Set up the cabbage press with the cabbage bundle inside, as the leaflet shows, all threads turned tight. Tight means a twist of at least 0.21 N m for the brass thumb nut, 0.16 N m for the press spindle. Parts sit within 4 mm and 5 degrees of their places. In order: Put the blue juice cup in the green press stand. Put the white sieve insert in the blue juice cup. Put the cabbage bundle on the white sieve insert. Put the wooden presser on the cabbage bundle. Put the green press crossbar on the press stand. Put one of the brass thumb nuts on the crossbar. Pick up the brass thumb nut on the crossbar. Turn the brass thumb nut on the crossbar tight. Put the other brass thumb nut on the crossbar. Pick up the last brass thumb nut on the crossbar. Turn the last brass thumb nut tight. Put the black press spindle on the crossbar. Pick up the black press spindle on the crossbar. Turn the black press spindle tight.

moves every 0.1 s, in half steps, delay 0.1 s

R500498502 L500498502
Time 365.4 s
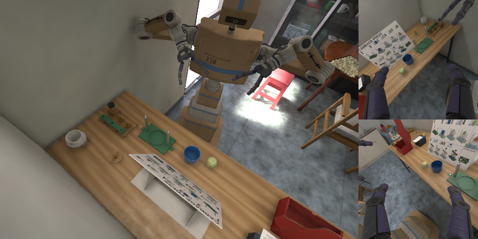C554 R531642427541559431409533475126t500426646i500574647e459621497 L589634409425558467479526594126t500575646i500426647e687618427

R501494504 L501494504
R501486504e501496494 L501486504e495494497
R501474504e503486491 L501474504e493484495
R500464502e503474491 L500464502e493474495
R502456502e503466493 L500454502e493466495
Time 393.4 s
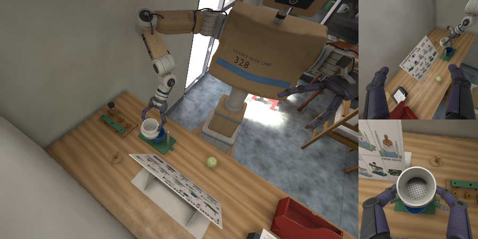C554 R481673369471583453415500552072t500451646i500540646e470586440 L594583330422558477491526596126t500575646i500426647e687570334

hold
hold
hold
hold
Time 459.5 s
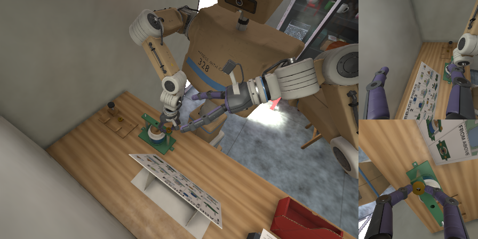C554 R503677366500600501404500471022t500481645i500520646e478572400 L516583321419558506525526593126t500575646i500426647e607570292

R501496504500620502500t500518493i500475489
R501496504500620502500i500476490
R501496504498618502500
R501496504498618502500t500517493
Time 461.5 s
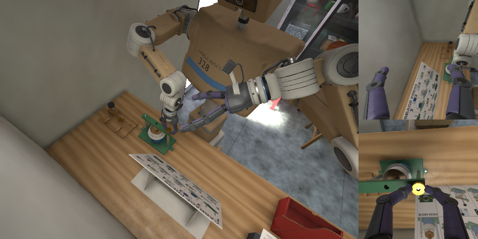C554 R502677366499600501569501428022t500481646i500519646e472583401 L516583321419558506525526593126t500575646i500426647e607570292

R500498502500620500500e498506500
R501496504500610502500
R500498502500572502500
hold
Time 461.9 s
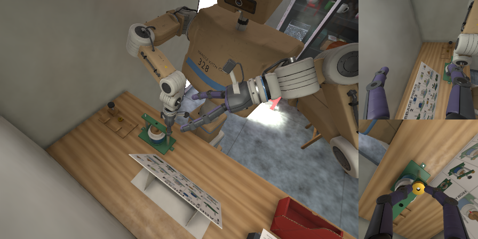C554 R503677366500600501493501400022t500481646i500520646e471584402 L516582321419558506525526593126t500575646i500426647e607570292

R501496504
R501496504498500500500
hold
hold
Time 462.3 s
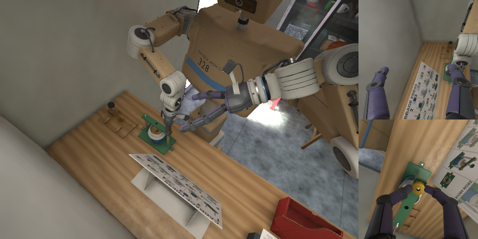C554 R503677366499600501480501402022t500481646i500519646e471585402 L516583321419558506525526593126t500575646i500426647e607570292

Rt500510496i500486495
Rt500504499i500495499
Rt500499500i500501500
Rt500497500i500503500
Rt500495500i500505500
hold
Rt500497500i500502500
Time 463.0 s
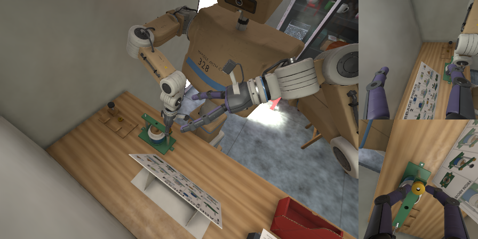C554 R503677366499600501480501402031t500476646i500523646e471585402 L516583321419558506525526593126t500575646i500426647e607570292

Rt500498500i500501500
R501498504500492500500i500501500
R501498504500452498500
R500498502500408498500e508476497
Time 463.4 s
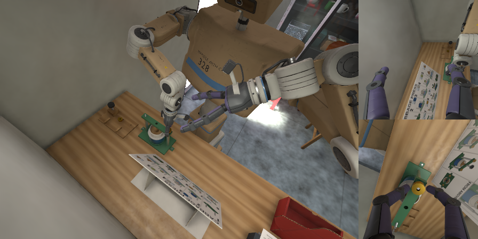C554 R503677366499600501485501401035t500474646i500525646e471585402 L516583321419558506525526593126t500575646i500426647e607570292

R498498502500384498500
R499496504500380500500
R501496504500380500500
R501498504502378498500e517474493
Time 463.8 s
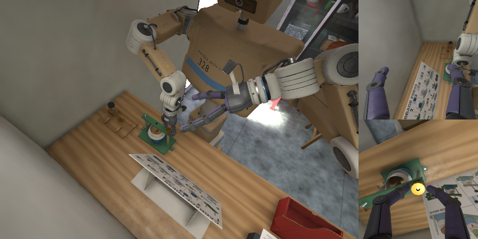C554 R502677366499600501562501422036t500473646i500526646e473580401 L516583321419558506525526593126t500575646i500426647e607570292

R501498504502378498500
R499496504500376498500
R501496504500378498500
R501498504500378498500e512490496
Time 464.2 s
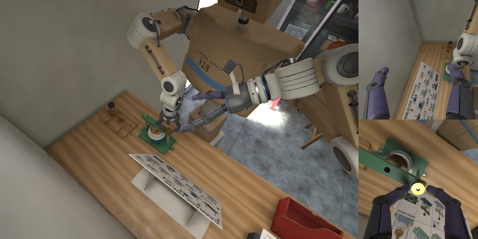C554 R503677366500600501600500497036t500473646i500526646e475575400 L516583321419558506525526593126t500575646i500426647e607570292

R500498502500378498500e502498500
R501498504500378498500
R499496504500380500500e500498500
R499498504500378500500e496504501
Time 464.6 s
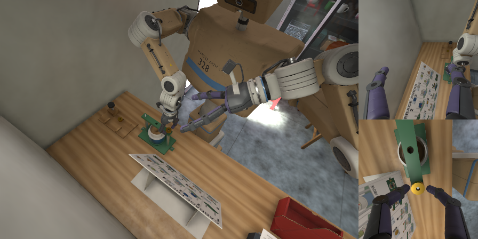C554 R502677366500600502567499575036t500473646i500526646e477573400 L516583321419558506525526593126t500575646i500426647e607570292

R500498502500378498500e498504500
R500498502500376498500e500502500
R501496504500378498500e498502500
R501498504500380498500e498502500
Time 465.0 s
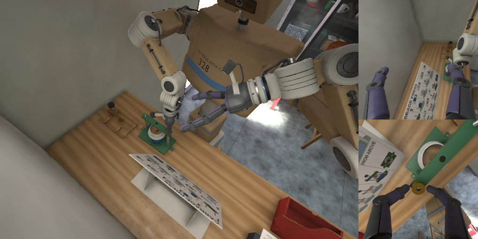C554 R503677366500600502485498599036t500473646i500526646e477573400 L516583321419558506525526593126t500575646i500426647e607570292

R501498504500378498500e498502500
R501498504500378500500
R501496504500376500500e500498500
R501498504500378498500e496506501
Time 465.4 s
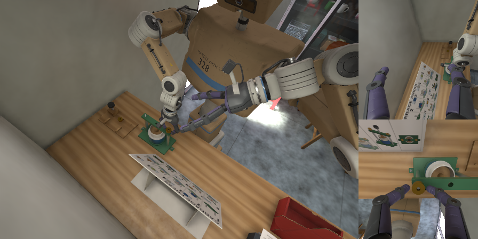C554 R502677366499600502415499552036t500473646i500526646e477573400 L516583321419558506525526593126t500575646i500426647e607570292

R499498504500378498500e496504501
R498498502500386498500
R500498502500426498500
R500498502500470500500
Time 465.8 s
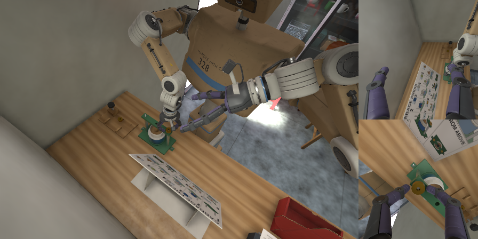C554 R502677366500600501404500474036t500473646i500526646e477572400 L516583321419558506525526593126t500575646i500426647e607570292

hold
R499496504500500500500
hold
R501498504
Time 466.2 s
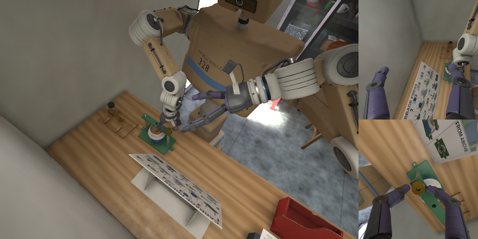C554 R502677366500600502405500468036t500473646i500526646e478572400 L516583321419558506525526593126t500575646i500426647e607570292

hold
hold
R501498504498494500500t500505500i500496500
R499498504498490500500
R499496504500492500500t500505500i500496500
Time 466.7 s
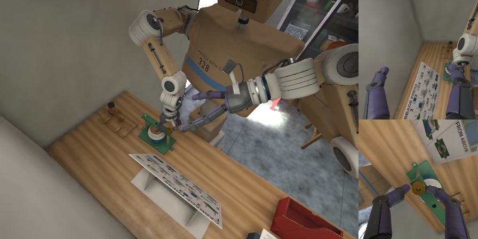C554 R503677366500600501406500467034t500474646i500525646e478571400 L516583321419558506525526593126t500575646i500426647e607570292

Rt500504500i500496500
Rt500502499i500498499
R500498502500508500500t500510496i500487495
R500498502500544500500t500517493i500476490
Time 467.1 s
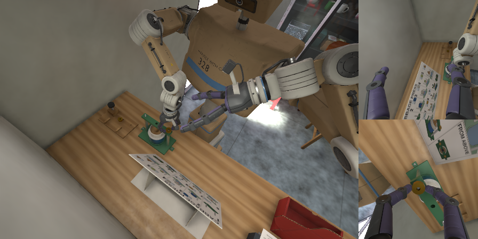C554 R502677366500600501407500464026t500479646i500522646e478571400 L516583321419558506525526593126t500575646i500426647e607570292

R501498504498586500500t500520491i500471487
R499498504498608502500t500520491
R501496504500614502500t500520491i500472487
R501496504500616502500
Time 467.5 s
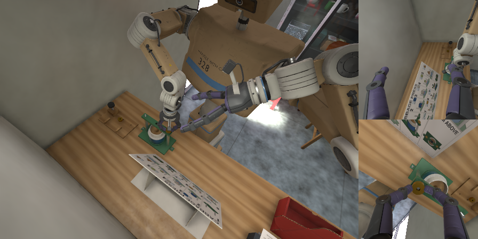C554 R502677366500600501401500513022t500481645i500519645e475575400 L516583321419558506525526593126t500575646i500426647e607570292

R499498504500616502500
R499496504498616502500
R499496504498614502500
R499498504500614502500
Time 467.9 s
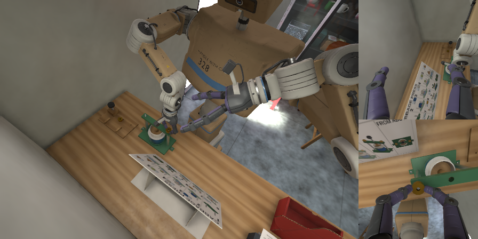C554 R503677366500600501442499581022t500481645i500519645e473580401 L516583321419558506525526593126t500575646i500426647e607570292

R499498504500614500500e494516503
R499496504500614502500e500500500
R499496504500614502500
R501496504500614502500e502498498
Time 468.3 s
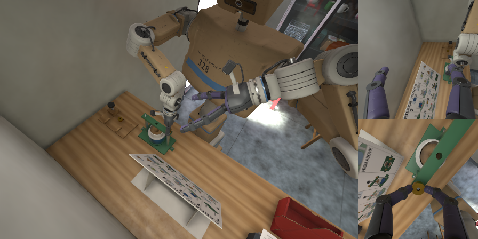C554 R502677366500600501518499598022t500481645i500519645e471583402 L516583321419558506525526593126t500575646i500426647e606570292

R501496506500612502500e500498498
R501496506500612502500e502494498
R501498504500612500500e500500500
R501496506500614500500e500496500
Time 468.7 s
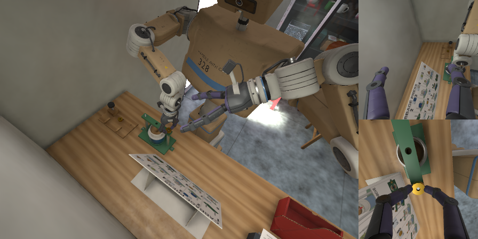C554 R502677366500600501584500554022t500481645i500519645e471584402 L516583321419558506525526593126t500575646i500426647e606570292

R501496506500612502500
R501498504500614502500e502500498
R501498504500616502500e502498498
R501496506498614500500e500494500
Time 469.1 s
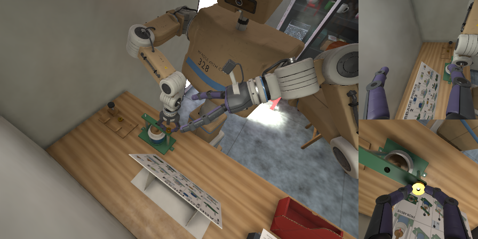C554 R502678366500600501597501476022t500481645i500519645e471584402 L516583321419558506525526593126t500575646i500426647e607570292

R501496504500614500500
R501498504500612502500e502500500
R501498504500614502500e502500498
R501496504500612502500e500496500
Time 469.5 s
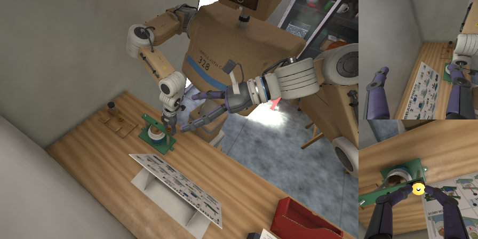C554 R502678366500600501549501413022t500481645i500519645e471584402 L516583321419558506525526593126t500575646i500426647e607570292

R501496504500608500500
R501496504498568500500
R501496504500528500500
hold
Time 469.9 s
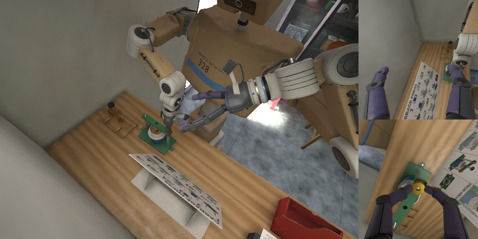C554 R502678366500600501482501402022t500481645i500519645e471585402 L516583321419558506525526593126t500575646i500426647e606570292

hold
Rt500515494i500478491
Rt500505499i500492498
Rt500499500i500501500
Rt500497500i500503500
